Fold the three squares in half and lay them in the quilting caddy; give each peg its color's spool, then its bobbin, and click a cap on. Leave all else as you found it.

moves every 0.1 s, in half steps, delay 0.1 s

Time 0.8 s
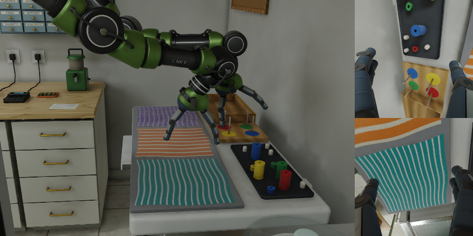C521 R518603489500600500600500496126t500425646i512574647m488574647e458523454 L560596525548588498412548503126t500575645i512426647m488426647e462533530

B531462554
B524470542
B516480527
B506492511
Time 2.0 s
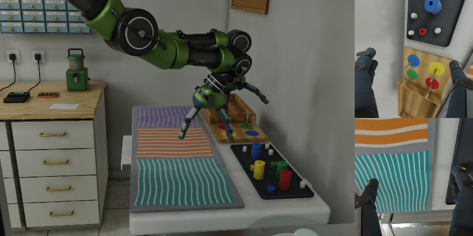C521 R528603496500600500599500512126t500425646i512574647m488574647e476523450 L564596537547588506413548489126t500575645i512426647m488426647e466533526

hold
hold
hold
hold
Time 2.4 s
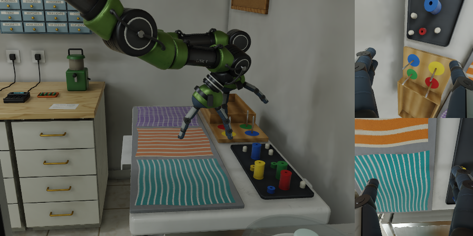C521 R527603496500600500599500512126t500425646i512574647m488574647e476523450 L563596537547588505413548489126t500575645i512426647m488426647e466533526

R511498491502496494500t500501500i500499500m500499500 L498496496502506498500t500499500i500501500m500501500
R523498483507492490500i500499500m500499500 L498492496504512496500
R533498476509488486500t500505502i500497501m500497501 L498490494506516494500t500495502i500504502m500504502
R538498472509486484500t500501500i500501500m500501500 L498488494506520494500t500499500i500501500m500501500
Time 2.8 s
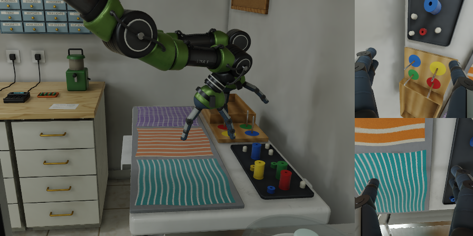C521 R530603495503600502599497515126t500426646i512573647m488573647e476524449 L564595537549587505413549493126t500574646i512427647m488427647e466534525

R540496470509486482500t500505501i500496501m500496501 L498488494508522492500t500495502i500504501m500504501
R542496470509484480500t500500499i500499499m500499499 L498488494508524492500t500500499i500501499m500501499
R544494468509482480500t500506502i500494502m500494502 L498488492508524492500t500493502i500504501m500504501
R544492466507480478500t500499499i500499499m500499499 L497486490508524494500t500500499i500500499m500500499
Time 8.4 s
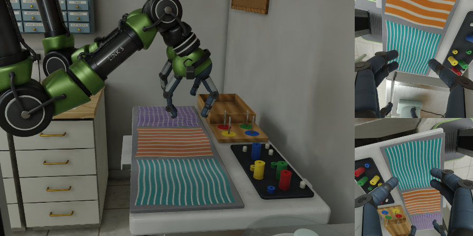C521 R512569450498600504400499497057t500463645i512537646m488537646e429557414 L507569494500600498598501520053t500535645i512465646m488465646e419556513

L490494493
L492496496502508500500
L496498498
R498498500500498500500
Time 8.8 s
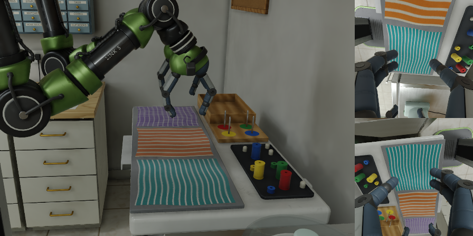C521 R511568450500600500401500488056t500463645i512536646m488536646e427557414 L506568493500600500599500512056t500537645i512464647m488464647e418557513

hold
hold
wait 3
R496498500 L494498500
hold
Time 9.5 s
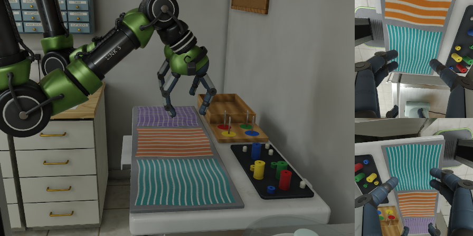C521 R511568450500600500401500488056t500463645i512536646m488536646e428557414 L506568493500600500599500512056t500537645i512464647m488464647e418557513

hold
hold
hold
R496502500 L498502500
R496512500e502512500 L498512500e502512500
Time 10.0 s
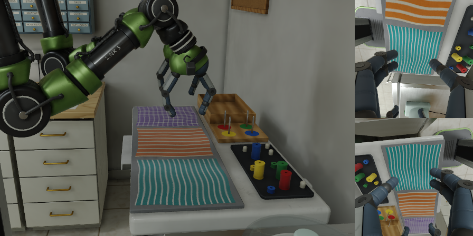C521 R511568450500600500401500488056t500463645i512536646m488536646e427557414 L506568493500600500599500512056t500537645i512464647m488464647e418557513

R496526500e502526502 L498526500e502526500
R498542500e502542502 L498542500e502542500
R498554500e500550500 L498554500e498550500
R498564500e496554498 L498564500e496554502
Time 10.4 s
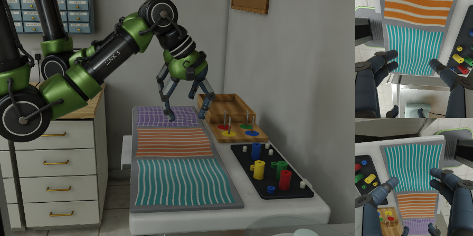C521 R511573450500600500401500488056t500463645i512536646m488536646e427563414 L506573493500600500599500512056t500537645i512464647m488464647e417562513

R498562500e498554500 L498562500e496554502
R498556500e500554500 L498556500e500554500
R498552500e502554502 L498552500e502554500
R498552500e502554502 L498550500e502554500
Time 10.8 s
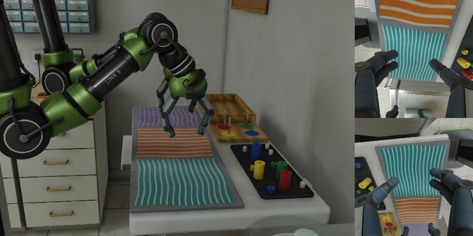C521 R511583450500600500401500488056t500463645i512536646m488536646e426570414 L506583493500600500599500512056t500537645i512464647m488464647e417569514

R498552500e502554502 L498550500e502554500
R498550500e504554502 L498550500e502554500
R498552500e502554502 L498552500e502554500
R498552500e502554502 L498554500e502554500
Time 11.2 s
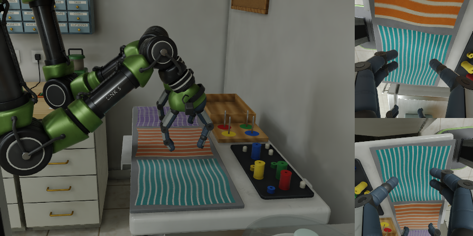C521 R511592450500600500401500488056t500463645i512536646m488536646e426579414 L506592493500600500599500512056t500537645i512464647m488464647e417578513

R498554500e502554500 L498554500e502554500
R498552500e502554502 L498552500e502554500
R498548500e504554502 L498548500e504554498
R498538500e510552505 L498538500e508552496
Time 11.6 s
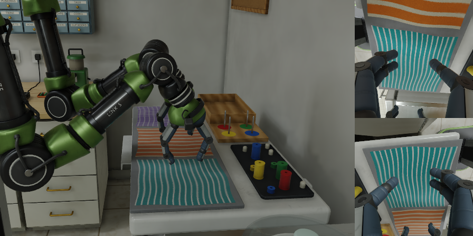C521 R511601450500600500401500488056t500463645i512536646m488536646e427588414 L506601493500600500599500512056t500537645i512464647m488464647e417587513

R498524500e508536504 L498524500e508536498
hold
hold
hold
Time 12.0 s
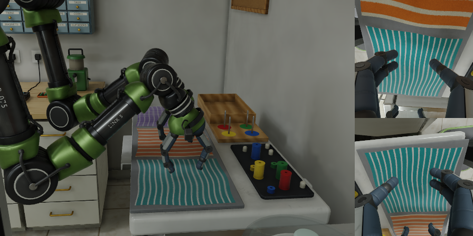C521 R511606450500600500401500488056t500463645i512536646m488536646e428595414 L506606493500600500599500512056t500537645i512464647m488464647e418594513

R498510500 L498510500
R498522500500502500500 L498522500
R498534500 L500534500
R498540502 L500540500
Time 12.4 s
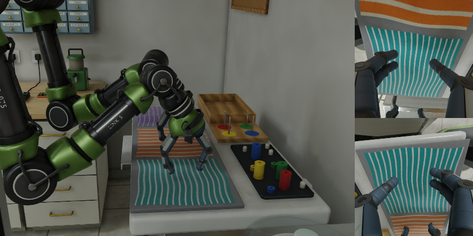C521 R511607450500600500401500488056t500463645i512536646m488536646e427595414 L506607493500600500599500512056t500537645i512464647m488464647e417594513

R498544502 L500544500
R498548502500502500500 L498548500500502500500
R498550500 L500548500
R498548500 L500548500
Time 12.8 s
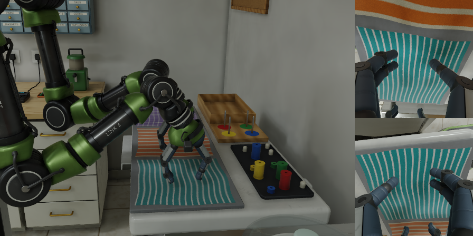C521 R511614450500600500401500489056t500463645i512536646m488536646e424595412 L506614493500600500599500512056t500537645i512464647m488464647e414595514

R498540500 L500542502
R498534500500502498500 L498536502
R498526500 L498526502
R498518500 L498518500
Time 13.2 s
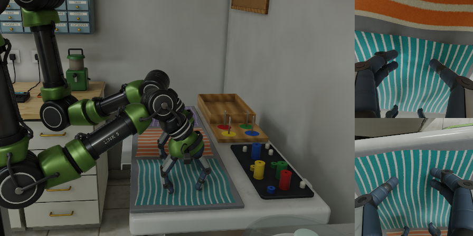C521 R511622450500600500401500490056t500463645i512536646m488536646e421595411 L506622493500600500599500511056t500537645i512464647m488464647e411595515

R498512500 L500510500
R498508500 L500508500
R498506500
R498506500 L498506500
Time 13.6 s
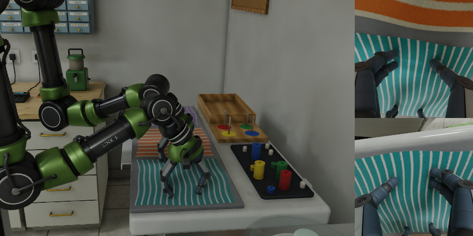C521 R511624450500600500400500490056t500463645i512536646m488536646e420595411 L506624493500600500599500511056t500537645i512464647m488464647e411595515

hold
R500506500
Ri500500501m500500501
hold
hold
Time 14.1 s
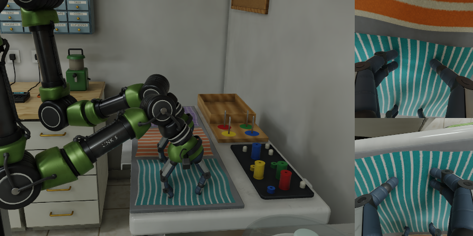C521 R511624450500600500400500490056t500463645i512536646m488536646e421595411 L506624493500600500599500511056t500537645i512464646m488464646e411595515

Rt500504500i500497500m500497500 Lt500496500i500503500m500503500
Rt500512498i500491499m500491499 Lt500487498i500510499m500510499
Rt500520495i500485497m500485497 Lt500479495i500516497m500516497
Rt500520495i500483497m500483497 Lt500479495i500518497m500517497
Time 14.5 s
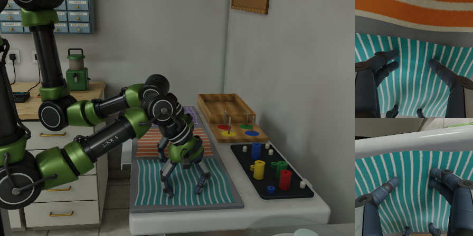C521 R511624450500600500400500490050t500469645i512535646m488535646e421595411 L506624493500600500599500511049t500532645i512465646m488467646e411595515

Rt500515496i500483497m500484497 L502504500500502498500t500485496i500518497m500514497
Rt500487504i500503502m500507502 Lt500513504i500495502m500491502
Ri500508503 Li500489503m500488503
Ri500510503 Li500487503
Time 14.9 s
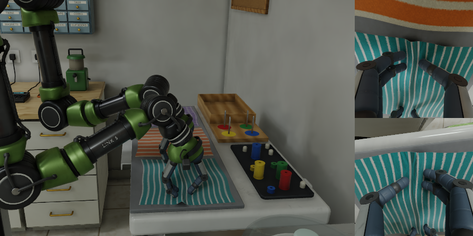C521 R511625450500600500400500490029t500478643i512525645m488523645e421595411 L507625493500600500599500510027t500521643i512477645m488477645e411595516

Rt500490502i500510503m500508502 Lt500510501i500487502m500492501
R498498500t500492501i500510502m500507501 L498498500t500508501i500489502m500493501
R498500500t500493501i500511502 Li500489502m500493501
Ri500511502m500506501 Lt500504500
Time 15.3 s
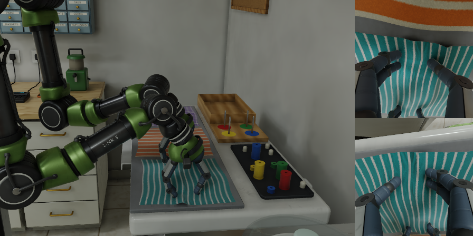C521 R511624450500600500400500490046t500467646i512529647m488531646e421595411 L507624493500600500599500510048t500534645i512469646m488468646e411595516

Rt500499500i500510501m500502500 Lt500499500i500492501m500499500
Rt500501500 Lm500502500
Rt500502500 L496502500
Rm500498500 Lt500498500
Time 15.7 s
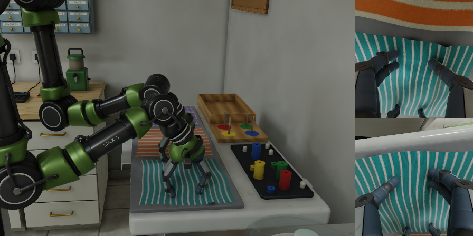C521 R512624450500600500400500490052t500465646i512533647m488534647e421595411 L507624493500600500599500510052t500534646i512465647m488466647e411595515

Rt500502500 Li500496501
R496500500500500502500 L498500500500500502500
R496496500500500504500 L498496500500500504500i500497500
R500494500500500506500i500504500 L502496500
R508496500i500500499 L506496500i500500499
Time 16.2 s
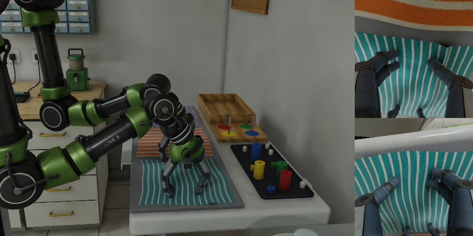C521 R511624450499600500400499490052t500466646i512538648m488532647e421595411 L507624493499600500599501510051t500533646i512463647m488467647e411595515

R508498500i500495499 L508498502i500504500
R506502500i500494500 L504502502i500505500
R502504500i500495500 L502504500i500504500
R500504500
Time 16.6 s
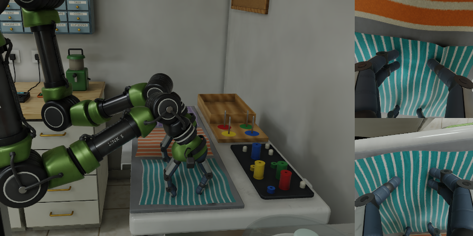C521 R513624450497600500401497490049t500467646i512534647m488532647e423595412 L508624493498600500599502510049t500533646i512466647m488467647e413595515

R498504500 L498504500
Rt500499500
R498504500 L498504500498500502500
Ri500499500m500499500 Li500501500m500501500
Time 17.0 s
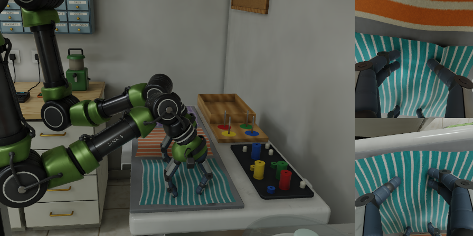C521 R513624450498600500401498490047t500468645i512532647m488532647e423595412 L508624493499600500599501510048t500533645i512467647m488467647e413595515

R498504500
hold
Rt500501500i500499500m500499500 Lt500499500i500502500m500501500
Rt500506499i500495499m500495499 Lt500490498i500508498m500508498
Rt500501500i500499500m500499500 Lt500482496i500514497m500514497
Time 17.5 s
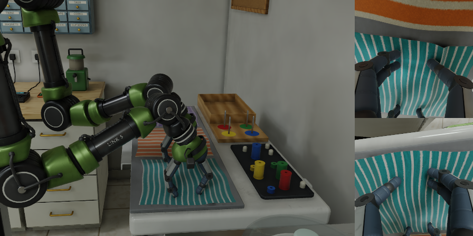C521 R513624450498600500400498490046t500468645i512531647m488531647e423595412 L508624493498600499599502510047t500532645i512469647m488468647e413595515

Rt500507499i500494499m500494499 Lt500480494i500515496m500515496
Rt500501500i500499500m500499500 Lt500483495i500513497m500513497
Rt500509499i500493499m500493499 Lt500508503i500495502m500495502
Rt500501500i500499500m500499500 Lt500515505i500489503m500490503
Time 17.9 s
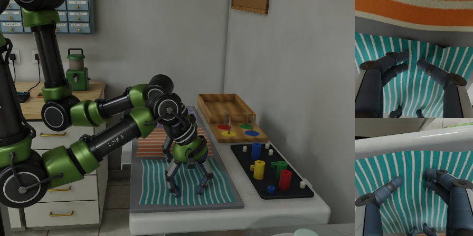C521 R513624450498600500400498490040t500470645i512527646m488527646e423595412 L508625493498600499599502510011t500513640i512484643m488484643e413595515

Rt500510498i500493499m500493499 Li500489503m500489503
Rt500499501i500502501m500502501 Lt500509502i500492501
Rm500503501 Lt500507502i500495501
Rt500496502 Lt500507502i500496501
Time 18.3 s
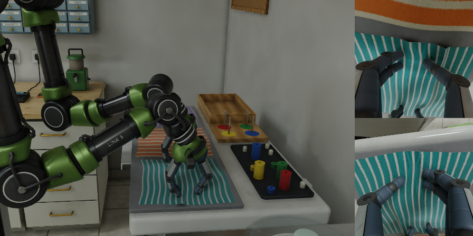C521 R513624450498600500401498490033t500474644i512524646m488524646e423595412 L508624493498600499599502510034t500525644i512473646m488473646e413595515

R500500500500500500500t500496501 L500500500t500507502i500499501
R500500500t500496501 L500500500t500507501
Lt500507501i500501500
hold
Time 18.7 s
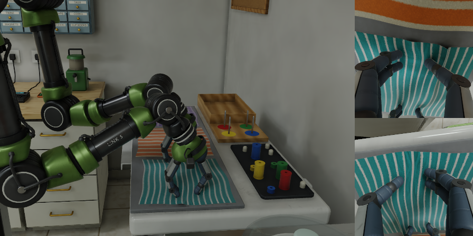C521 R513624450498600500401498490037t500473645i512527647m488527647e423595412 L508624493498600499599502510039t500528645i512472647m488473646e413595515

Rt500496501
hold
Rt500496501
Lt500503501
R500498500t500496501 L498502500
R500496500t500494501i500502500m500501500 L496504500t500502501
R500492500 L494504500
R498490500t500494500i500504500m500503500 L490504499
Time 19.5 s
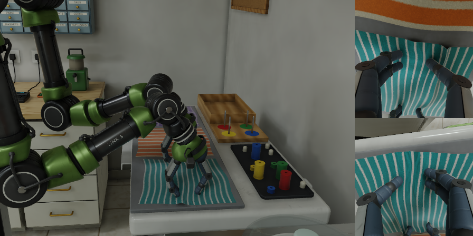C521 R513624450498600500401498490040t500470646i512527647m488527647e423595412 L508624493498600499599502510041t500530646i512472647m488473646e413595515

R496490500t500499499 L486504499t500501500
R496490500t500500499i500504500m500504500 L482504499
R496492500 L480504497t500498499
Rt500499500i500504500m500504500 L480504497t500496499
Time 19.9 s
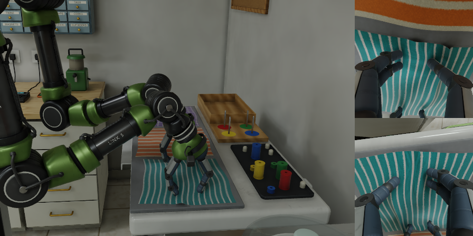C521 R513622450498600500401498490047t500466646i512531647m488530647e424595412 L507624493498600499599502510044t500533646i512472647m488473646e411595515

R498496500 L482504497t500495499
Rt500497500i500504500m500504500 L484502499
R498498500 L488502499t500496500
R496498500
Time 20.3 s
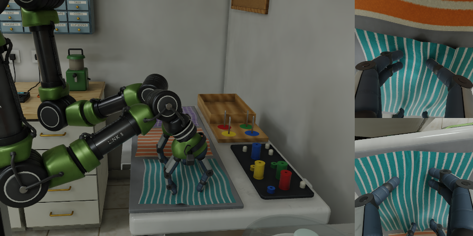C521 R512622450498600500401498490052t500465646i512534647m488534647e424595412 L504624492498600499599502510040t500530645i512473647m488473646e409595516

L494502500
Rt500497500i500502500m500502500 Lt500498500
Rm500502500 L496498500
Rt500496500i500503500m500504500 L496494500t500501500i500497500m500497500
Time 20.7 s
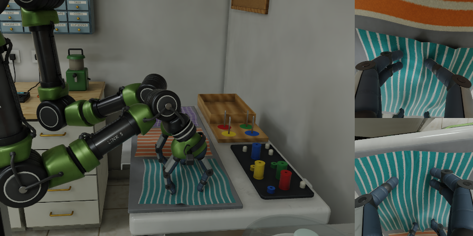C521 R512622450498600500401498490057t500462646i512537647m488536647e423595412 L504624492498600499599502510038t500528645i512473647m488473646e409595516

Ri500503500 L498490500502500500500t500502500
Rt500497500i500504500m500504500 L500486500t500504500i500496500m500496500
R496498500 L502488500t500506500i500495500m500495500
Rt500496500i500504500m500504500 L504490500t500504500i500497500m500497500
